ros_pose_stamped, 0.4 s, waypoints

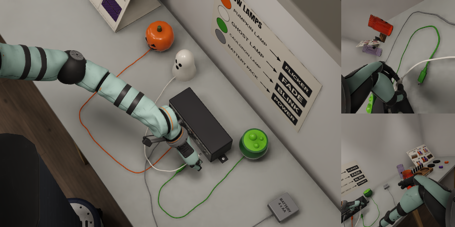R 361 -287 265, 32 85 -43, 93 -38 -5, 81, tips 13 -10 103, 18 89 104, 3 90 105. L 581 101 43, 29 17 -94, -50 87 1, 2, tips 15 -28 90, 16 -48 92, 5 -37 54. Base. Camera 465 -463 1641, 3 41 -91, 100 -10 -1
right_pose: {position: {x: 0.3611, y: -0.2871, z: 0.2651}, orientation: {x: -0.707, y: -0.461, z: -0.434, w: 0.315}}
right_gripper: {position: 0.0806}
right_thumb: {thumb_x: 0.0126, thumb_y: -0.0103, thumb_z: 0.1033}
right_index: {index_x: 0.0178, index_y: 0.0890, index_z: 0.1043}
right_middle: {middle_x: 0.0034, middle_y: 0.0896, middle_z: 0.1053}
left_pose: {position: {x: 0.5806, y: 0.1006, z: 0.0427}, orientation: {x: -0.254, y: 0.952, z: 0.047, w: 0.166}}
left_gripper: {position: 0.0018}
left_thumb: {thumb_x: 0.0149, thumb_y: -0.0283, thumb_z: 0.0903}
left_index: {index_x: 0.0155, index_y: -0.0480, index_z: 0.0917}
left_middle: {middle_x: 0.0053, middle_y: -0.0373, middle_z: 0.0535}
base: {forward: 0.0000, left: 0.0000, turn_left: 0.000}

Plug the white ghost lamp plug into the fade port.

right_pose: {position: {x: 0.3611, y: -0.2868, z: 0.2652}, orientation: {x: -0.707, y: -0.462, z: -0.434, w: 0.314}}
left_pose: {position: {x: 0.5981, y: 0.1100, z: 0.0334}, orientation: {x: -0.254, y: 0.951, z: 0.047, w: 0.170}}
left_gripper: {position: 0.0000}
left_thumb: {thumb_x: 0.0154, thumb_y: -0.0356, thumb_z: 0.0869}
left_index: {index_x: 0.0167, index_y: -0.0406, index_z: 0.0880}
left_middle: {middle_x: 0.0053, middle_y: -0.0382, middle_z: 0.0527}
